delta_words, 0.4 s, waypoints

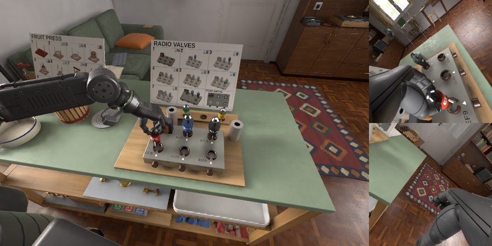R 520 351 53, 0 100 0, 33 0 95, 81, tips 13 -10 103, 18 89 104, 3 90 105, -11 90 102, -24 88 86. L -95 387 336, 0 100 0, -98 0 -20, 23, tips 13 -21 104, 17 -56 106, 4 -56 106, -10 -48 102, -24 -50 91. Base. Head 19 46. Camera 535, 0 72 69, 100 0 0

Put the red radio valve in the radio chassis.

R right 0 tipaway 0 L right 1 down 9 ccw 1 close 15t502471489i500519494m500510496r500500500l500500500
